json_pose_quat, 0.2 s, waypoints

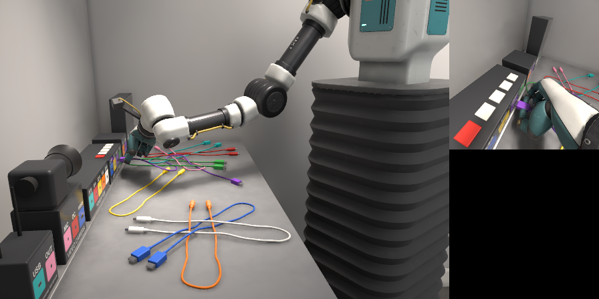R 532 -476 816, 39 -23 -89, -44 -90 4, 4, tips 17 33 107, 18 59 109, 6 45 63, -10 43 56, -22 41 51. Base. Camera 897 516 1132, -57 -78 -26, -81 59 0
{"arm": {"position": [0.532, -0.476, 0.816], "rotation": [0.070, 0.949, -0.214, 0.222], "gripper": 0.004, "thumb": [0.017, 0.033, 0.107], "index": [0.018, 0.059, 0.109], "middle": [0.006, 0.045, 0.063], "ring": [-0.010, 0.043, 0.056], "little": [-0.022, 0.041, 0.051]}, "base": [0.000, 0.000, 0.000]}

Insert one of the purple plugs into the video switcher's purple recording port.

{"arm": {"position": [0.540, -0.477, 0.817], "rotation": [0.068, 0.948, -0.216, 0.224], "gripper": 0.000, "thumb": [0.023, 0.066, 0.081], "index": [0.026, 0.028, 0.080], "ring": [-0.011, 0.043, 0.056], "little": [-0.021, 0.041, 0.052]}}
